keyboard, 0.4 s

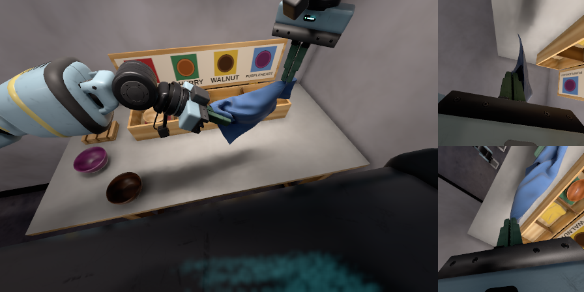R 160 184 326, 0 100 -1, -86 1 52, 2. L 15 279 276, 80 58 15, -19 0 98, 2. Base. Head -12 55. Camera 549, 0 82 57, 100 0 0

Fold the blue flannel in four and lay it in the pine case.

R> f21 e13 x2 L> a23 r34 s2 k2 j10 x2
